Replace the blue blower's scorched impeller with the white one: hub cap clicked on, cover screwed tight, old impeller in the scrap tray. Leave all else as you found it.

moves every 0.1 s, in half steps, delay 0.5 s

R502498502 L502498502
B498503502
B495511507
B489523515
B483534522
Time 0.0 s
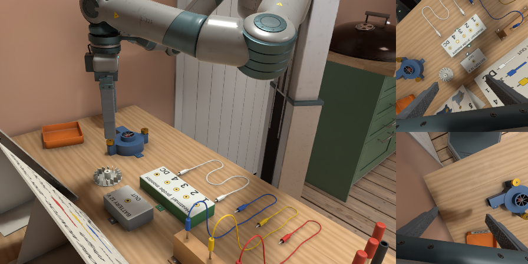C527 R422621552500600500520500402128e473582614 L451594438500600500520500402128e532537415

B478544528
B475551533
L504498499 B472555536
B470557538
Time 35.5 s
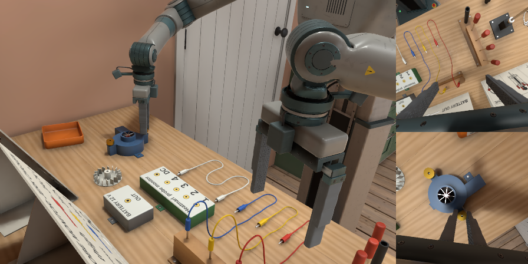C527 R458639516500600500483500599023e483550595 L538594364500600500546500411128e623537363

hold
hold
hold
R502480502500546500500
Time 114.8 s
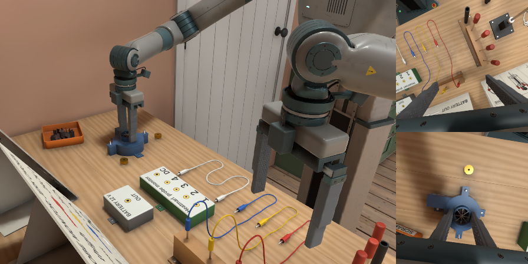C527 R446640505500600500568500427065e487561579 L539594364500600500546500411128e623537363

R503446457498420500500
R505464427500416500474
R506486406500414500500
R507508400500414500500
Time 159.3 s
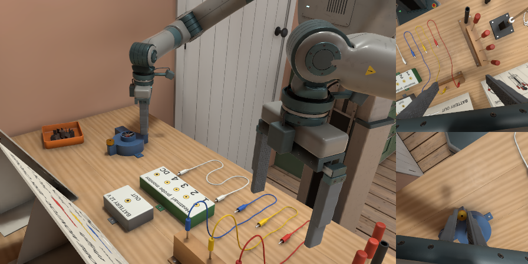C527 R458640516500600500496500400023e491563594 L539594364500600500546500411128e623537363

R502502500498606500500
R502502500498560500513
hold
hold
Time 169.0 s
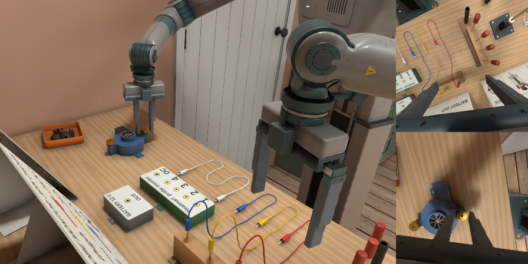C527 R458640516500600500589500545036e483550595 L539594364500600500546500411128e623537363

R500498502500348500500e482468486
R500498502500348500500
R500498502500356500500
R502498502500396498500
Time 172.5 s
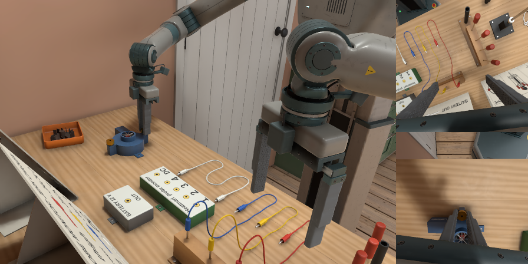C527 R458640516500600500537500407023e490561595 L538594364500600500546500411128e623537363

R500500502500652500500e534544480
R500500502500644500500
R502500502500604500500
R502500502500558500513
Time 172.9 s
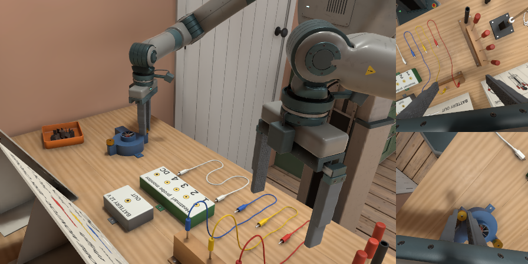C527 R458640516500600500464500407023e493566594 L539594364500600500546500411128e623537363

hold
hold
R500498502
hold
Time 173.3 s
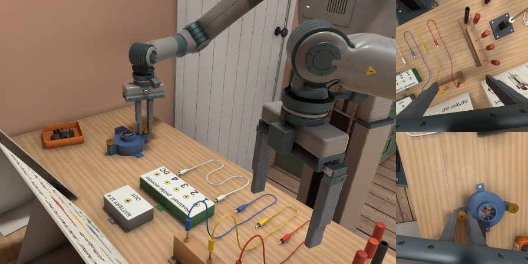C527 R458640516500600500403500474023e500575591 L539594364500600500546500411128e623537363

hold
R500498502500452500500
R502498502500404500500
R500498502500366500500e462456515
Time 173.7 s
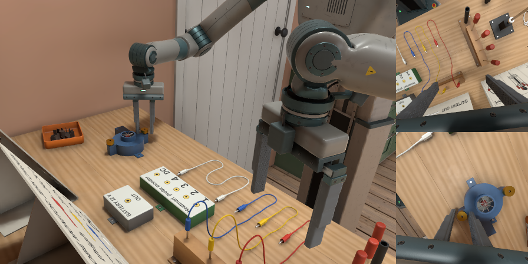C527 R458640516500600500400500490036e501576590 L539594364500600500546500411128e623537363

R502498502500354500500
R501498504500350500500
R502498502500350498500
R501498504500348498500
R502498502498348498500e468456504
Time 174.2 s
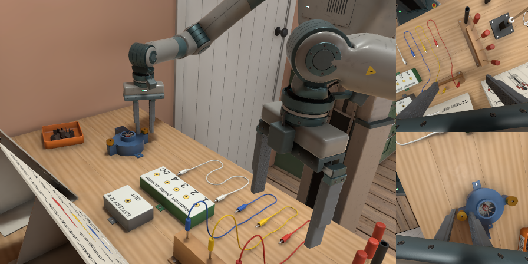C527 R458640516500600500412500452036e498572592 L539594364500600500546500411128e623537363

R500498502498348500500
R502498502500350500500
R502498502500350500500
R502496502500348500500
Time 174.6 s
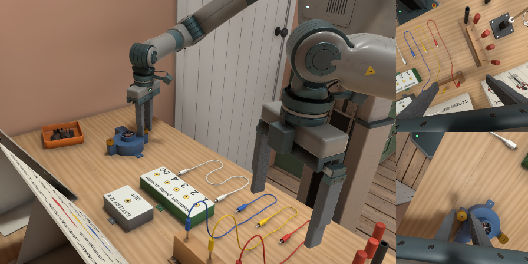C527 R458640516500600501479500402036e492565594 L539594364500600500546500411128e623537363

R500498502500348500500
R502498502500348500500e475462495
R500498502500348500500
R501498504500348500500
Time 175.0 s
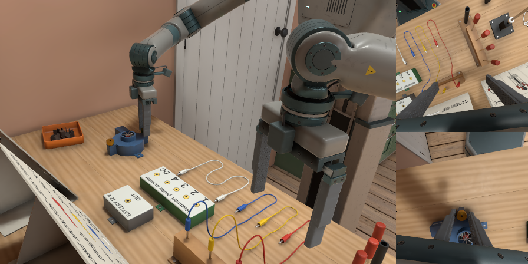C527 R458640516500600500551500414036e489560595 L539594364500600500546500411128e623537363

R500498502500348500500
R500498502500348500500
R500496502500348500500
R502498502500350500500
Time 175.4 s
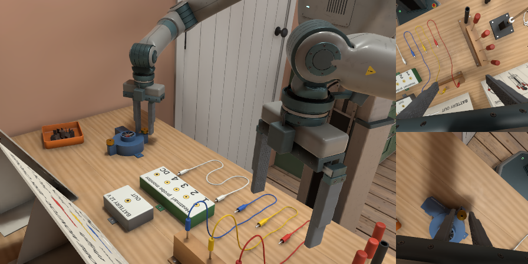C527 R458640516500600500600500493036e484552595 L539594364500600500546500411128e623537363

R502496502500350500500
R502498502500348500500e482468488
R500498502500348500500
R500498502500348500500
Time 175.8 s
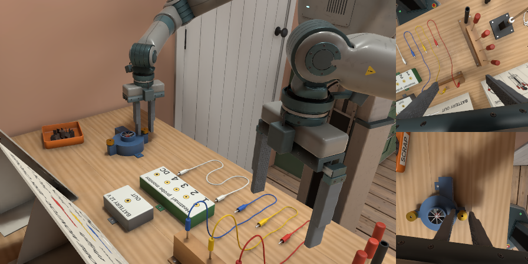C527 R458640516500600500577500563036e482549595 L539594364500600500546500411128e623537363

R502498502500348500500
R502498502500356500500
R502498502500396500500
R500498502500442500464
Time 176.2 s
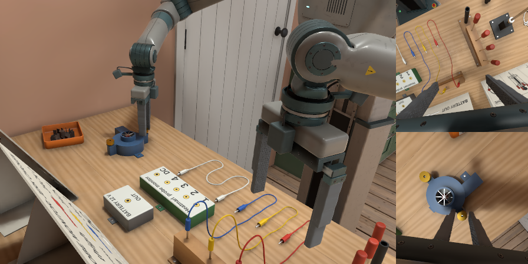C527 R458640516500600500492500600036e479543594 L539594364500600500546500411128e623537363

hold
hold
hold
hold
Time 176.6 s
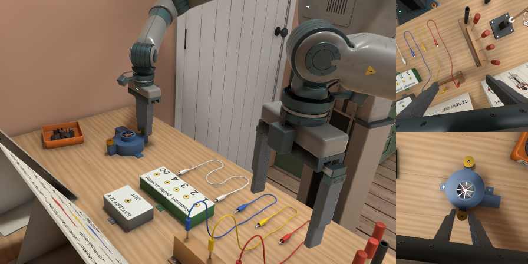C527 R458640516499600500423499564036e477539593 L539594364500600500546500411128e623537363

hold
R502498502500548500500
R502498502500596500500
R502498502500634500500e508520501
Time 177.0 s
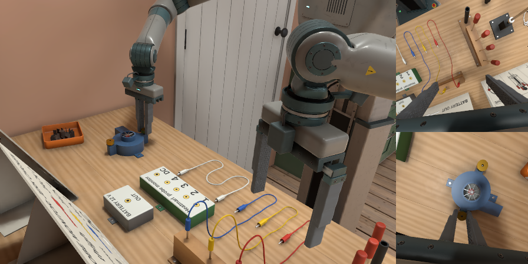C527 R458640516499600500417499556023e477538593 L539594364500600500546500411128e623537363

R502498502500646500500
R502498502500650500500
R502498502498652500500
R502498502498652500500
R502498502500652500500
R502498502500652500500e514528498
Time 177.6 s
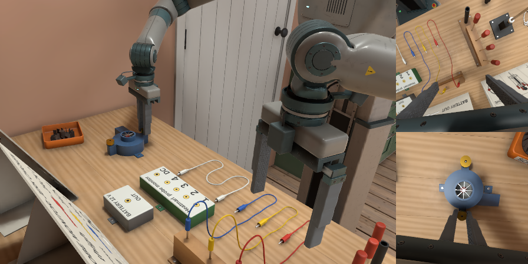C527 R458640516500600500447499585023e478540593 L538594364500600500546500411128e623537363

R502498502500652500500
R502498502500652500500
R502498502500652500500
R502498502500652500500
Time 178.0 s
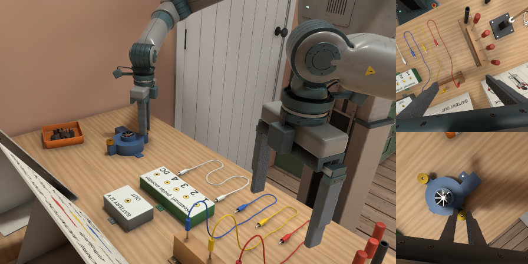C527 R458640516500600500539500592023e481546594 L538594364500600500546500411128e623537363

R502498502500652500500e518530496
R502498502500652500500
R502498502500652500500
R500498500500652500500
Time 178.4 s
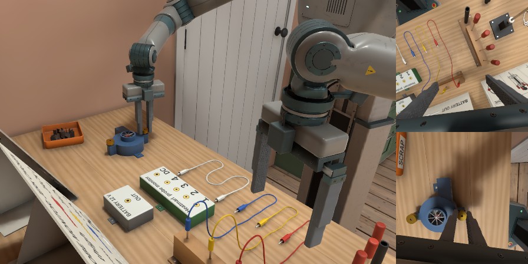C527 R458640516500600500595500531023e483551595 L538594364500600500546500411128e623537363

R500498500500652500500
R500498500500652500500e521536491
R500498502500652502500
R500498502500652502500
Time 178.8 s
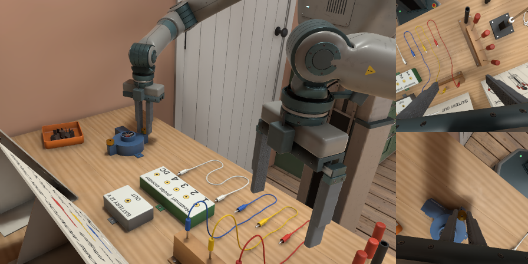C527 R458640516500600500591500458023e486555595 L538594364500600500546500411128e623537363

R500498502500652502500
R500498502500652500500
R500498502500652500500e530540482
R500498502500652500500
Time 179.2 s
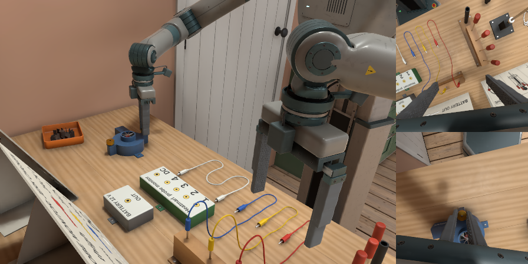C527 R458640516501600500527500404023e490561595 L539594364500600500546500411128e623537363

R500498502500644500500
R500498502500604500500
R500498502500558500513
hold
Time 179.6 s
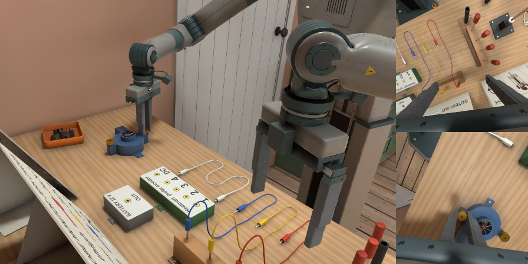C527 R458640516500600500445500417023e495568593 L538594364500600500546500411128e623537363

R502500502
hold
hold
hold
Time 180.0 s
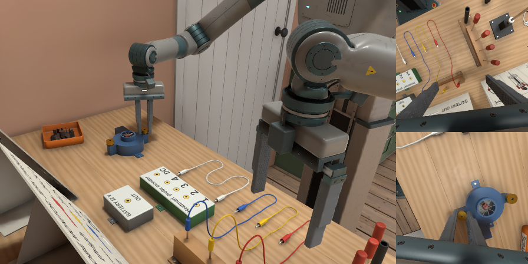C527 R458640516500600500402500481023e500574591 L539594364500600500546500411128e623537363

R502498502500452502500
R502498502500404502500e471466512
R500498502500366500500
R500498502500354500500
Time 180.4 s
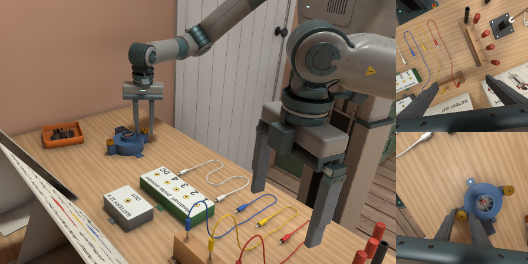C527 R458640516500600500400500491036e501575590 L539594364500600500546500411128e623537363

R500498502500350498500
R502498502500348498500
R502498502500348498500e467456506
R502498502500348500500
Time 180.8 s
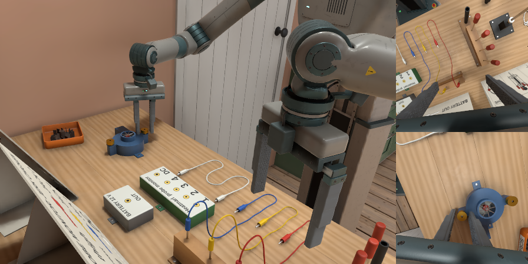C527 R458640516499600500408500461036e499573591 L539594364500600500546500411128e623537363

R500498502498348500500
R502498502500348498500
R501498504500350500500
R501496504500350500500
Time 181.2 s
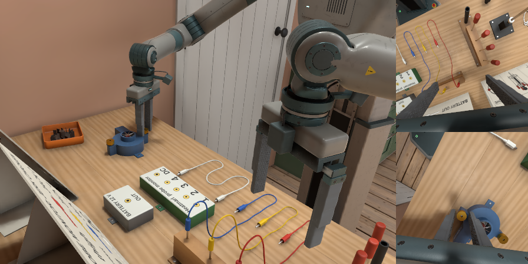C527 R458640516500600500479500402036e492565594 L539594364500600500546500411128e623537363

R500496502500348500500e475462497
R502498502500348500500
R502498502500348500500
R502498502500348500500
